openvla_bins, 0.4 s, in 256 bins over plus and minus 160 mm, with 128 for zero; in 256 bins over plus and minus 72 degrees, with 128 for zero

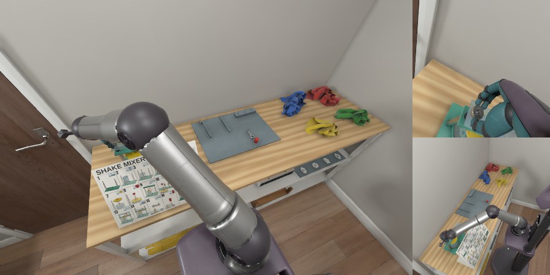R -432 25 780, 0 67 75, -19 -73 65, 25, tips 16 26 125, 24 66 125, 6 66 124, -10 43 56, -22 42 51. Base. Camera 833, 0 -66 -75

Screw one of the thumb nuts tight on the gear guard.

129 129 129 128 82 75 88 128 125 128 128 130 128 128 129 128 128 126 132 128 127 130 128 128 128
